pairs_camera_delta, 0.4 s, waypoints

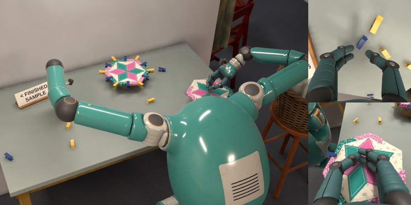R 269 -73 2022, -73 68 4, -44 -51 73, 0, tips 0 -4 145, 12 4 146, -12 4 146. L -430 25 1934, -5 74 67, 68 52 -53, 27, tips 0 23 146, 12 -22 146, -12 -22 147. Base. Camera 2182, 5 -74 -67

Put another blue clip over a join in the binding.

R: thumb thumb_x=+0 thumb_y=+1 thumb_z=-1 index index_x=+0 index_y=+0 index_z=-1 middle middle_x=+0 middle_y=-2 middle_z=-1 | L: position x=-1 y=+24 z=+23 rotation rx=+0.1 ry=-1.1 rz=-1.0 grip=-1 thumb thumb_x=+0 thumb_y=+0 thumb_z=+0 index index_x=+0 index_y=+0 index_z=+0 middle middle_x=+0 middle_y=+0 middle_z=-1
